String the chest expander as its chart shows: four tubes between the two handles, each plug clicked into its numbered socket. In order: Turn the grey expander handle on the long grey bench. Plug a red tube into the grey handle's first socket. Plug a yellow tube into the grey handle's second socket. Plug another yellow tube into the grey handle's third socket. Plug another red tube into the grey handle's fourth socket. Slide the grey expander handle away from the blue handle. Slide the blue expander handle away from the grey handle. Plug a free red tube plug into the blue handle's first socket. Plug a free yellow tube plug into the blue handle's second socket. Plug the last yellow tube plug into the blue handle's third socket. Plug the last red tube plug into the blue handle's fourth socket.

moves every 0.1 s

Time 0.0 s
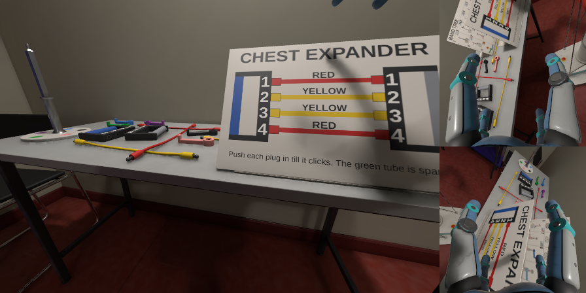C519 R552446327429564528547513588126t500427623i572500623m500572623r428500623e633461280 L425465294566566537550499413126t500573623i573500623m500427623r427500623e358483238 E490519

R500499499 L500499499
R500497499 L500497499
R500492498e500494500 L500492499e500494499
R500485498e500488499 L500485499e501487499
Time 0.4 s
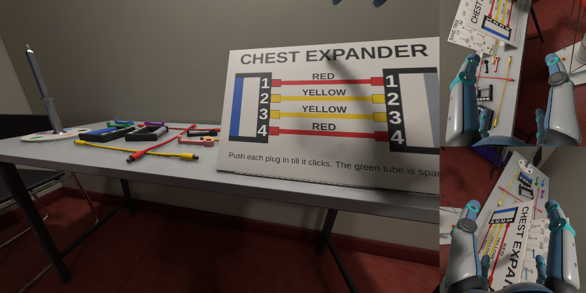C519 R552446327429564528546513588126t500427623i572500623m500572623r428500623e633461280 L425465293566566537550499413126t500573623i573500623m500427623r427500623e358484238 E490519

R501479498501500500500e500483498 L501480498501500500500e501482498
R501476499e498481500 L501476498e501479499
R500473499e497480502 L500473499e501476501
R500477499e498481501 L500477499e501479500
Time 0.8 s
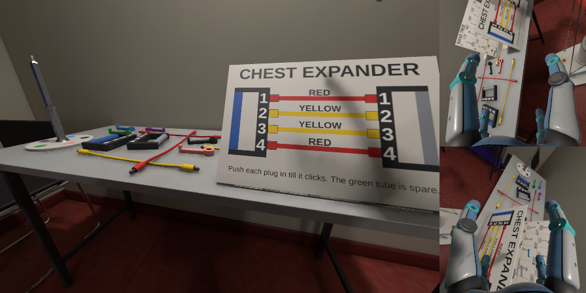C519 R552444327428564529546513588126t500427623i572500623m500572623r428500623e632461280 L425463293566566538550500413126t500573623i573500623m500427623r427500623e359483238 E490519

R500481499e499483499 L500481499e501482499
R500484500e500485499 L500484499e501485499
R500485500e500487499 L500485500e501486499
R500483499e499486500 L500484500e501485499
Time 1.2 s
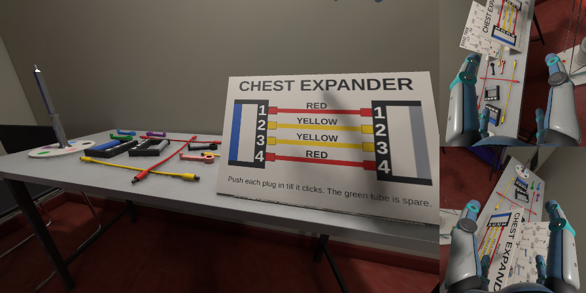C519 R552444327429564529546513588126t500427623i572500623m500572623r428500623e632461280 L425463294566566537550500413126t500573623i573500623m500427623r427500623e359483238 E490519

R500483499e500485499 L500483499e501484499
R500484499e500486499 L500484499e501485498
R500482499e500484499 L500482500e501482499
R500482499e500484499 L501482500e501482499
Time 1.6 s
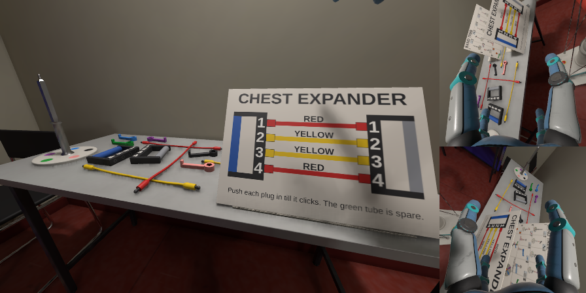C519 R552445327429564529546513588126t500427623i572500623m500572623r428500623e631462280 L425464294566566537550500413126t500573623i573500623m500427623r427500623e359483238 E490519

R501481500e499483500 L500481499e501482499
R501481500e499483499 L500481499e501482499
R500482499e500484499 L500482499e501483499
R499482499e500483499 L500482499e501482499
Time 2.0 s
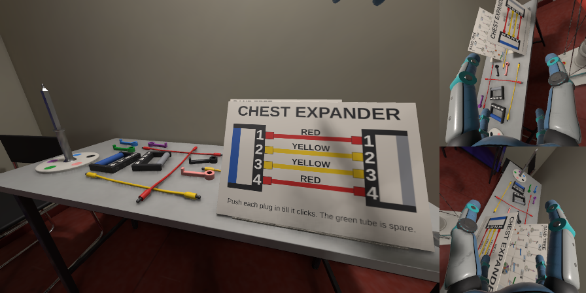C519 R552445327429564529546513588126t500427623i572500623m500572623r428500623e631463280 L425464294566566537550500413126t500573623i573500623m500427623r427500623e360483237 E490519

R500482500e499483500 L500482499e501482499
R500481500e499483500 L500481499e501482499
R500480499e499482500 L501480500e501480499
R500481499e500482499 L500481500e501480498
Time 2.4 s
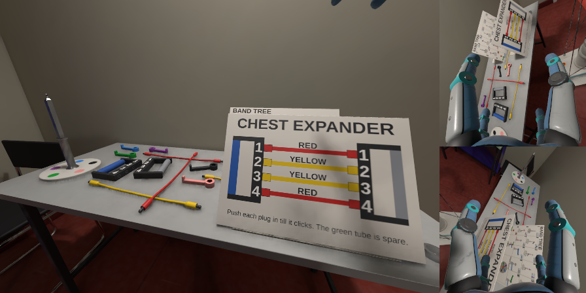C519 R552446328429564529546513588126t500427623i572500623m500572623r428500623e631463280 L425465294566565538550500413126t500573623i573500623m500427623r427500623e360483237 E490519

R500485499e501484498 L500485499e501483497
R500490500e501490499 L500490499499500500500e500489498
hold
R500499500499500500500
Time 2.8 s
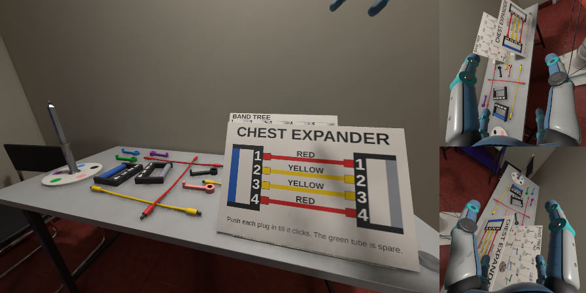C519 R552448328429564529546513588126t500427623i572500623m500572623r428500623e631464280 L425467294566566537550499413126t500573623i573500623m500427623r427500623e360484236 E490519

hold
L500498499
hold
E504503
E524519
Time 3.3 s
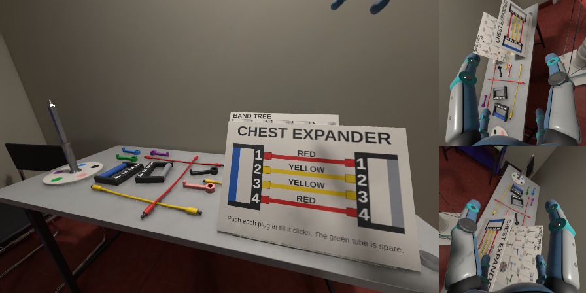C519 R553448327429564529547513587126t500427623i572500623m500572623r428500623e631464279 L426467295566566536549499413126t500573623i573500623m500427623r427500623e360484238 E491520

E554543
E581565
E591573
E578563
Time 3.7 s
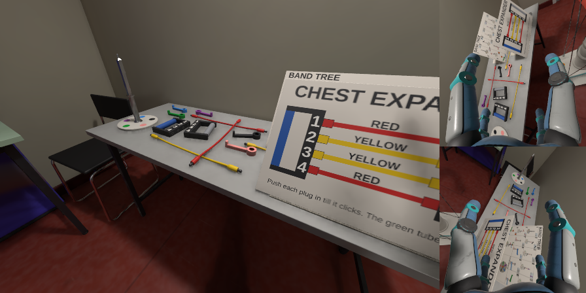C534 R581442309441564550572513568126t500427623i572500623m500572623r428500623e641459238 L450461317574566514519499402126t500573623i573500623m500427623r427500623e370478283 E509534

E550540
hold
hold
hold
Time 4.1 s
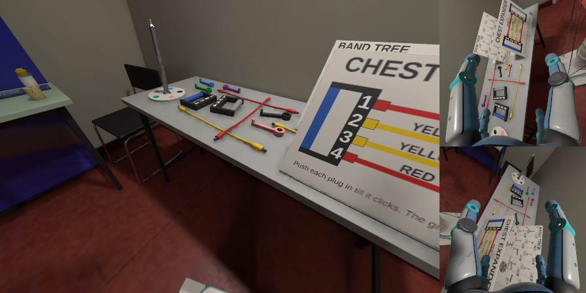C540 R590441300448564556580513559126t500427623i572500623m500572623r428500623e640457222 L461460324575566505507499400126t500573623i573500623m500427623r427500623e377477300 E516540

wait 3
B500500501
B501500509
B502500521
B502500536
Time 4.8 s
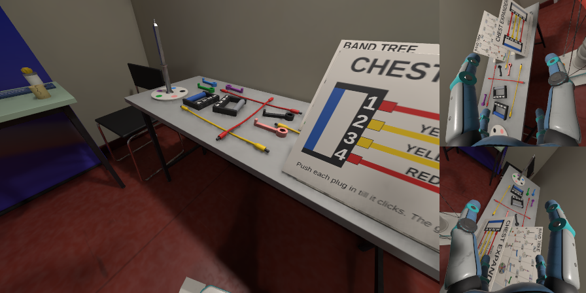C540 R590441300448564556580513559126t500427623i572500623m500572623r428500623e640457222 L462459324575566505507499400126t500573623i573500623m500427623r427500623e377477300 E516540

B503501548
R499498500 L498499499 B504503557
R499499502 B505504565
B505506571
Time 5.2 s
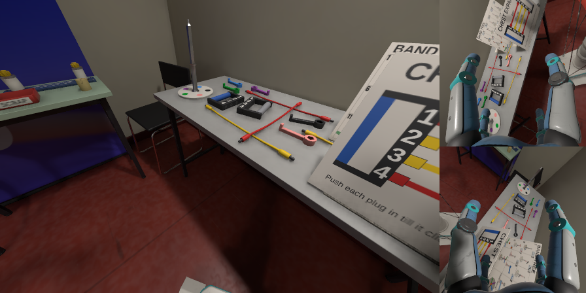C540 R590441300448564556580513559126t500427623i572500623m500572623r428500623e640457223 L461459324575566505507499400126t500573623i573500623m500427623r427500623e377477300 E516540

B505508571
B506511569
B506513567
B506515563
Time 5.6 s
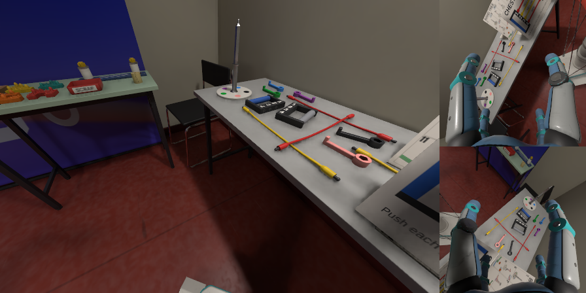C540 R590441300448564556580513559126t500427623i572500623m500572623r428500623e640457223 L461459324575566505507499400126t500573623i573500623m500427623r427500623e377477300 E516540

B506517555
B505519546
B504521534
B503523524
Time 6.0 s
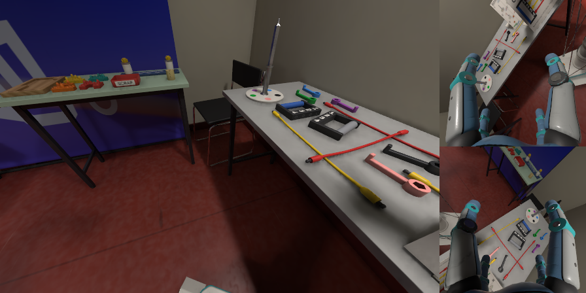C540 R590441300448564556580513559126t500427623i572500623m500572623r428500623e640457223 L461460324575566505507499400126t500573623i573500623m500427623r427500623e377477300 E516540

B501524511
L501499500 B501525502
R500498496 B508525502
B520525502
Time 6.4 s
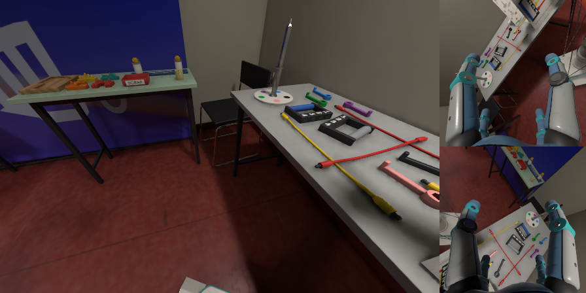C539 R590440299448564557580513559126t500427623i572500623m500572623r428500623e640457223 L461459324575566505507500400126t500573623i573500623m500427623r427500623e377477301 E516540

B533525493
B543523490
R502500502 B551522490
L500498499 B558522491
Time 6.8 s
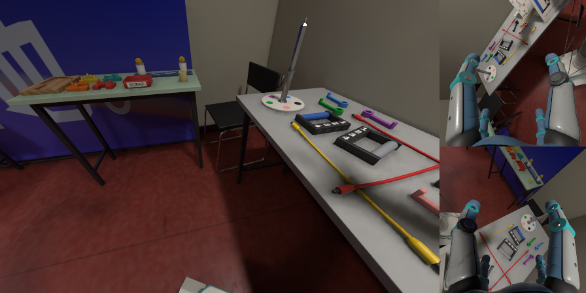C540 R590441300448564556580513559126t500427623i572500623m500572623r428500623e641457226 L461460324575566505507499400126t500573623i573500623m500427623r427500623e378477302 E516540

B561521491
B562521492
B561520492
B556520490
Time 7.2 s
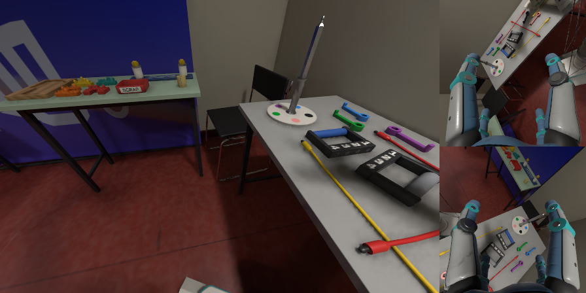C540 R590441300448564556580513559126t500427623i572500623m500572623r428500623e640457222 L461459324575566505507499400126t500573623i573500623m500427623r427500623e377476300 E516540

B548520488
B538519486
B527519483
B514520480
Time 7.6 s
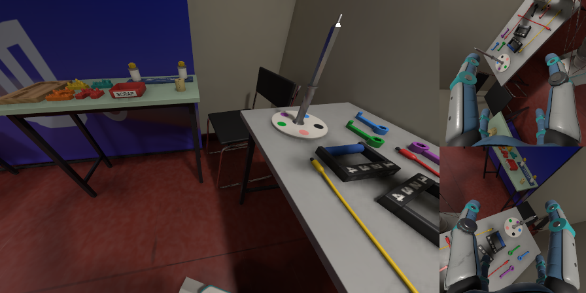C540 R590441299448564556580513559126t500427623i572500623m500572623r428500623e640456222 L461459324575566505507499400126t500573623i573500623m500427623r427500623e377476299 E516540

B504520475
R500497495 B502519472
B504518468
R500500502 L501500502 B506517452
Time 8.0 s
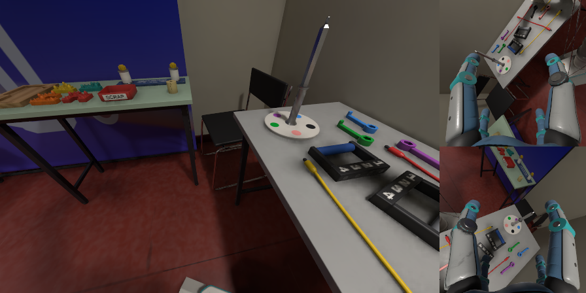C540 R590440299448564556580513559126t500427623i572500623m500572623r428500623e641457223 L461459324575566505507499400126t500573623i573500623m500427623r427500623e377477300 E516540

B507516435
R502499498 B509515423
R501499498 B511512417
R500499500 L501499501 B512510409
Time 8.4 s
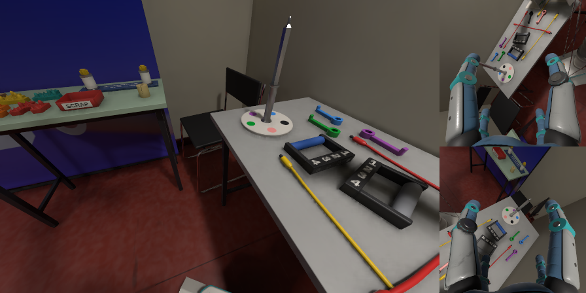C540 R590441299448564557580513559126t500427623i572500623m500572623r428500623e641457219 L462459324575566505507499400126t500573623i573500623m500427623r427500623e380477304 E516540

R501499500 B513508403
B513505406
B513502413
B513500420
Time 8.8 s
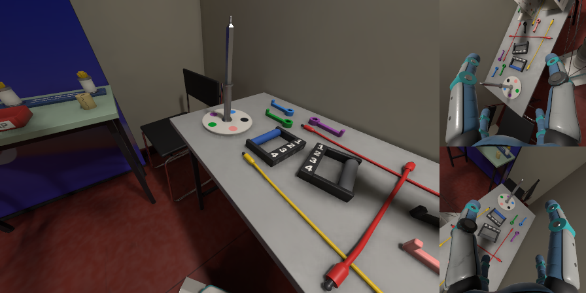C540 R590440299448564556580513559126t500427623i572500623m500572623r428500623e641457222 L462459324575566505507499400126t500573623i573500623m500427623r427500623e378476300 E516540

L500499500 B513498432
B511496444
L499499500 B509494459
R499498499 B507492475
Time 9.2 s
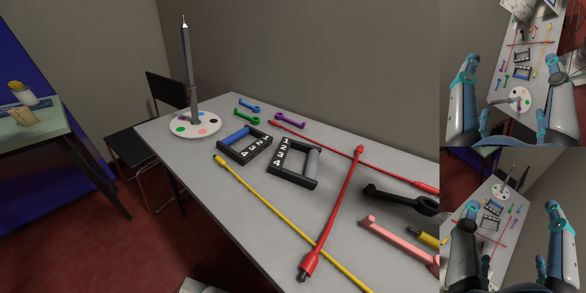C540 R590441299448564556580513559126t500427623i572500623m500572623r428500623e641457222 L462459324575566505507499400126t500573623i573500623m500427623r427500623e378476300 E516540

R499499500 L499499499
R498499500 L498499498
hold
hold
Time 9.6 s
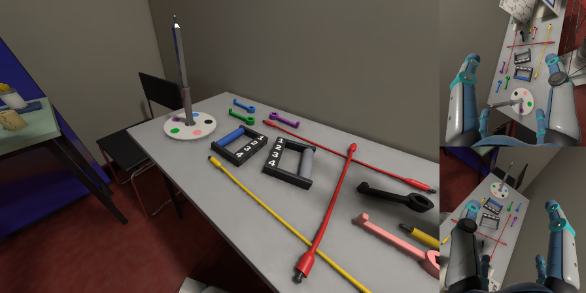C540 R590440299448564556580513559126t500427623i572500623m500572623r428500623e641457222 L462459324575566505507499400126t500573623i573500623m500427623r427500623e378477300 E516540

hold
hold
hold
hold
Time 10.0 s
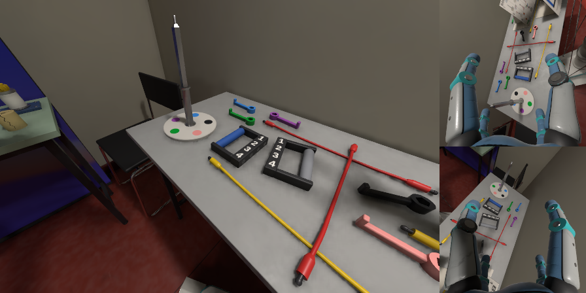C540 R590441299448564556580513559126t500427623i572500623m500572623r428500623e640457222 L462460324575566505507499400126t500573623i573500623m500427623r427500623e377476300 E516540

hold
hold
B500500500 E493502
E470510
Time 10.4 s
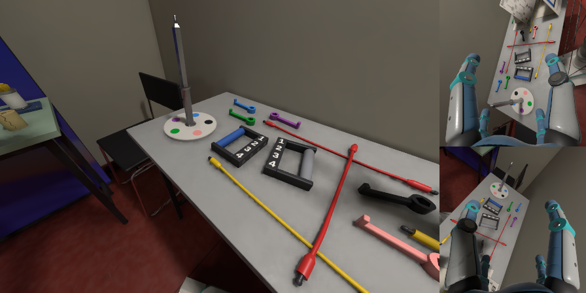C540 R590441300448564556579513559126t500427623i572500623m500572623r428500623e641457223 L461459324575566505508499400126t500573623i573500623m500427623r427500623e377476300 E516540

E441519
E418527
E416528
E435522
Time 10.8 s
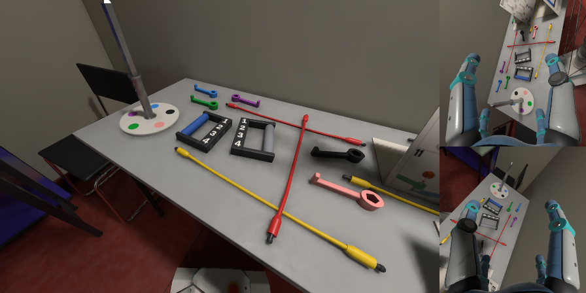C545 R567439324434564539559513579126t500427623i572500623m500572623r428500623e637455265 L437458310571566526536499407126t500573623i573500623m500427623r427500623e363475263 E499545

hold
R501499499
hold
hold
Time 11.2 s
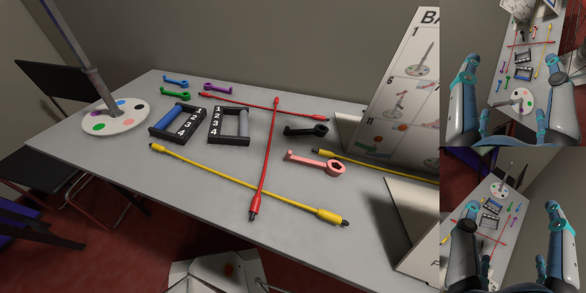C548 R555438332429564530549513586126t500427623i572500623m500572623r428500623e632454283 L427457302567566535547499412126t500573623i573500623m500427623r427500623e360474246 E492548

L501499500
hold
Rt500501500i499500500m500499500r501500500
R498503499501498498500t500509500i491500500m500491500r509500500
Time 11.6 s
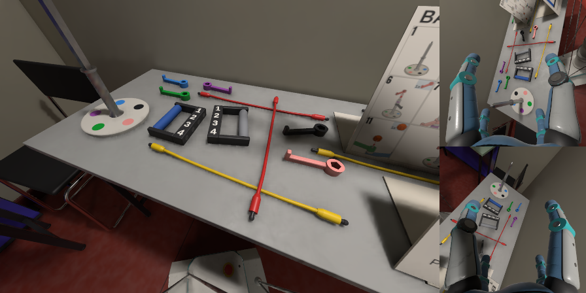C548 R555438333429564530549513586126t500428623i572500623m500572623r428500623e632454283 L428457302566566535548499412126t500573623i573500623m500427623r427500623e360474246 E492548

R496509500504494494500t500512500i488500500m500488500r512500500
R493517500506489490500t500511500i489500500m500489500r511500500
R491524501508484486500t500508499i490500499m500490499r510500499
R489529501510481483500t500506500i489500500m500489500r511500500
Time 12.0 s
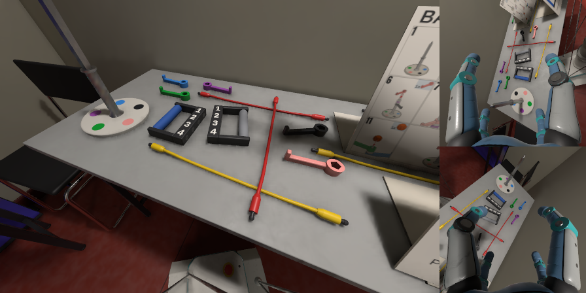C548 R552446333434571525536500593105t500441623i559500624m500559624r441500624e630456286 L428457302566566535548499412126t500573623i573500623m500427623r427500623e360474246 E492548

R488533501511480482500t500505500i489500500m500489500r511500500
R488534501512479482500t500506500i488500500m500488500r512500500
R488533501512479481500t500507500i489500500m500489500r511500500
R487533501511479481500t500508500i490500500m500490500r510500500
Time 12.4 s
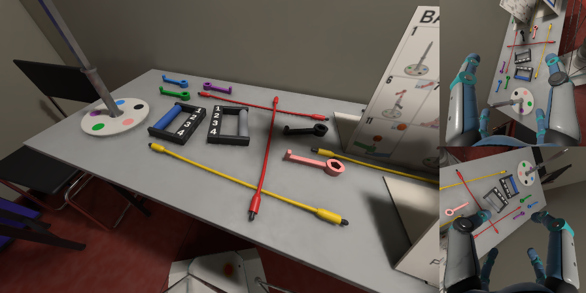C548 R547461334449584520502478597084t500448623i546500623m500546623r454500623e624459292 L428457302566566535548499412126t500573623i573500623m500427623r427500623e360474246 E492548

R487534500511479481500t500508500i495500500m500495500r505500500
R487534500512479481500t500508500i496500500m500496500r504500500
R487534500512479481500t500508500
R487534501511480482500t500502500i492500499m500492499r508500499
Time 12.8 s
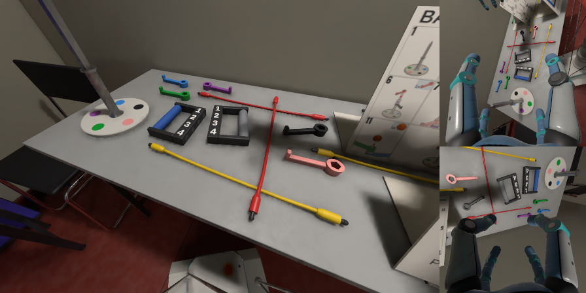C548 R542477334468592522464467587069t500458623i540500623m500540623r460500623e618462298 L428457302566566535548499412126t500573623i573500623m500427623r427500623e360474246 E492548

R487535501511480482500t500511498i480500495m500480495r520500495
R487535500511479482500t500505499i494500499m500494499r506500499
R487534500510478482500t500501500i505500501m500505501r495500501
R487535500507476486500i511500502m500511502r489500502 L499498498
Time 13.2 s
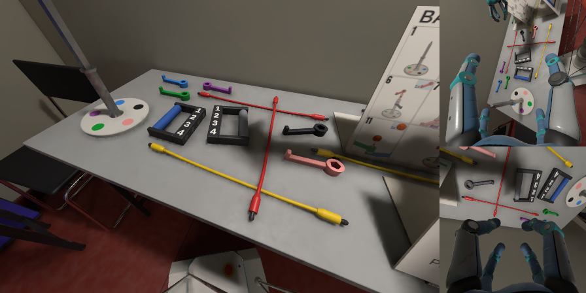C548 R536493335486594530431469565053t500464622i530500622m500530622r470500622e610466303 L428457302566566535548499412126t500573623i573500623m500427623r427500623e360474246 E492548

R487538501502473490500
R487539501498471491500 L500499499
R487539502497471492500
R486538502497471492500
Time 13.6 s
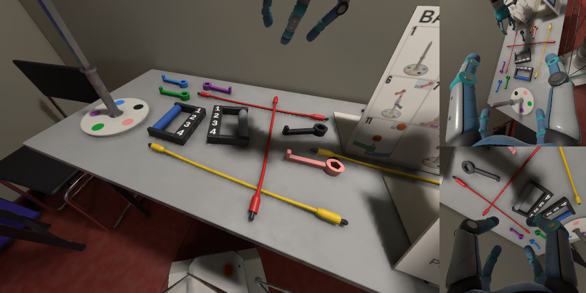C548 R530510336488596525407481530063t500461623i538500623m500538623r462500623e606473304 L427457302566566535548499412126t500573623i573500623m500427623r427500623e360474246 E492548

R487538501498471492500
R487539501498471492500
R486539501498471492500
R486539501497470492500
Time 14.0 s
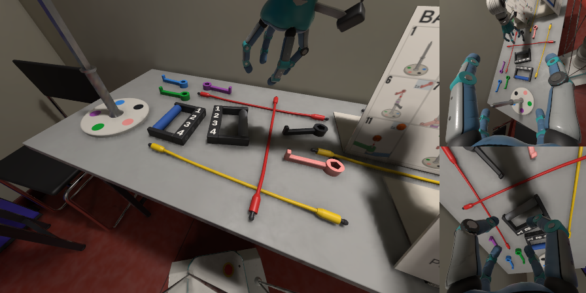C548 R525527337492598516401494488064t500461623i538500623m500538623r462500623e598479306 L427457302566566535548499412126t500573623i573500623m500427623r427500623e360474246 E492548

R486539502497470492500
R487536502498473493500
R488533501498475493500
R491527500499480495500
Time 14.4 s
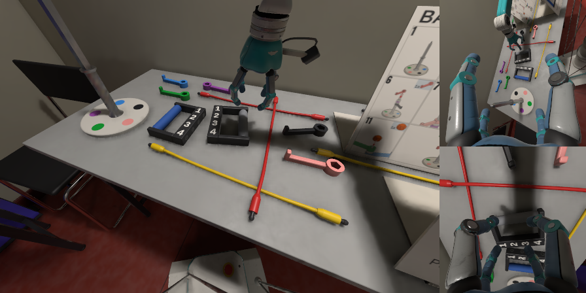C548 R519544338498600510414503449064t500461623i538500623m500538623r462500623e589484308 L427457302566566535548499412126t500573623i573500623m500427623r427500623e360474246 E492548

R493519500499485496500
R496510500500491498500
hold
hold
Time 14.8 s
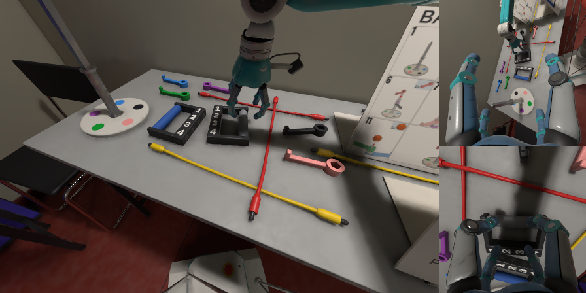C548 R517550338500600509423506437064t500461623i538500623m500538623r462500623e585486308 L427457302566566535548499412126t500573623i573500623m500427623r427500623e360474246 E492548

hold
hold
R500498499
R500497498
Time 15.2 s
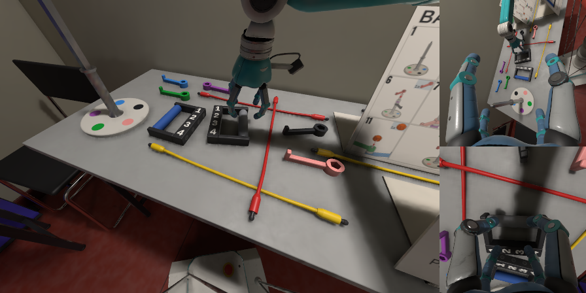C548 R517550338500600509423506437064t500461623i538500623m500538623r462500623e585486308 L427457302566566535548499412126t500573623i573500623m500427623r427500623e360474246 E492548

hold
hold
R501500500
R500509501
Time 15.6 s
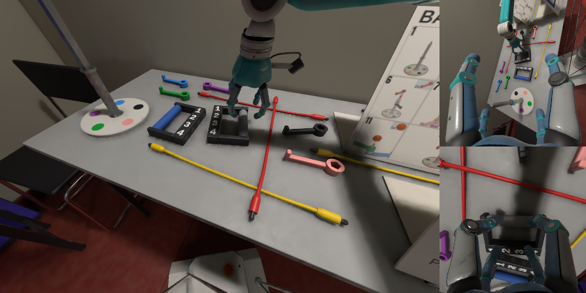C548 R517549338500600509422506437064t500461623i538500623m500538623r462500623e585486308 L427457302566566535548499412126t500573623i573500623m500427623r427500623e360474246 E492548

R500519501500501500500
R500523501
R500522501
R500520500
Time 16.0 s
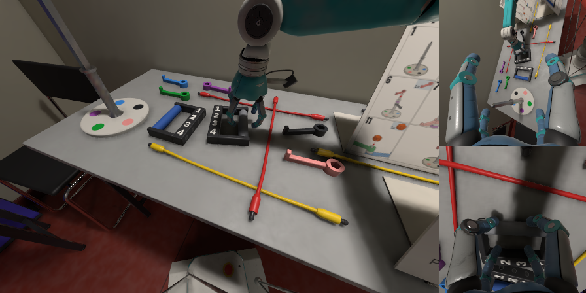C548 R517558339500600509422506438064t500461623i538500623m500538623r462500623e583491307 L427457302566566535548499412126t500573623i573500623m500427623r427500623e360474246 E492548

R500516499
R501508499
R500502499
hold
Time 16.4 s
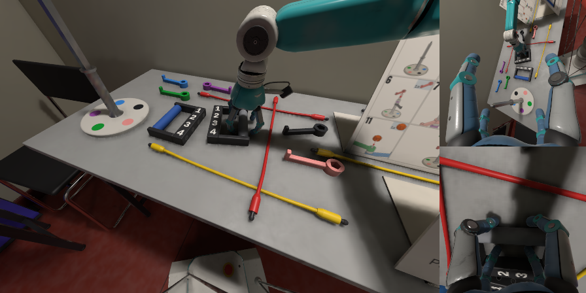C548 R517564339500600509422506438064t500461623i538500623m500538623r462500623e582493306 L427457302566566535548499412126t500573623i573500623m500427623r427500623e360474246 E492548

R500499499
hold
R500501499
R500503499
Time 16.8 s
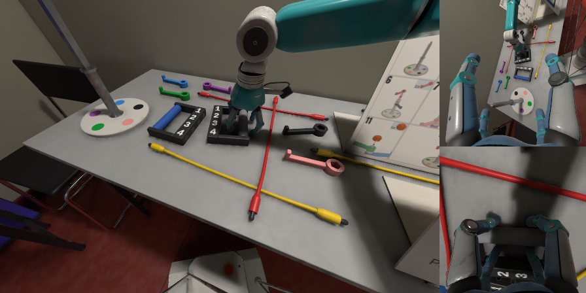C548 R517564339500600509422506438064t500461623i538500623m500538623r462500623e582494306 L427457302566566535548499412126t500573623i573500623m500427623r427500623e360474246 E492548

R500504499
R500504500
R500499499
hold
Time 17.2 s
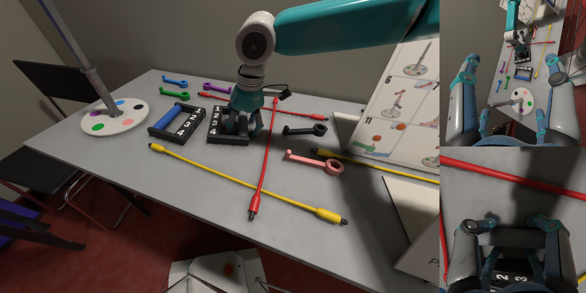C548 R517565338500600509422506438064t500461623i538500623m500538623r462500623e582494306 L427457302566566535548499412126t500573623i573500623m500427623r427500623e360474246 E492548

R501499500
hold
hold
Ri501500501
